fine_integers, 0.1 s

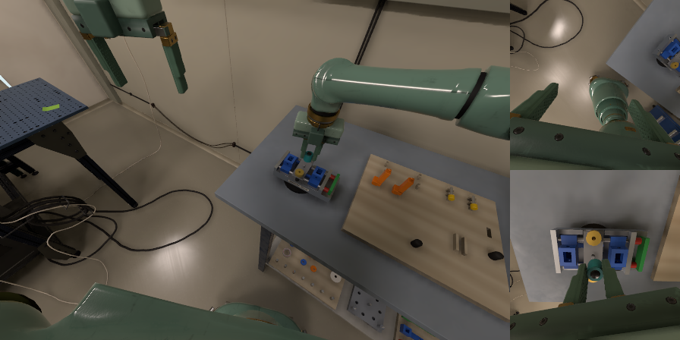R 548 -68 127, 0 -1 -100, -14 -99 1, 23. L 444 260 358, 0 0 -100, 0 -100 0, 110. Base. Camera 162 16 515, 61 12 -78, 19 -98 0
54805,-6779,12713,31256,-2157,-56,2256,44402,25980,35750,31415,-8,28,11000,0,0,0

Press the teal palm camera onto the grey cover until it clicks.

54899,-6506,11349,31306,-2154,18,0,44381,25869,35783,31415,-8,36,11000,2,-4,-1
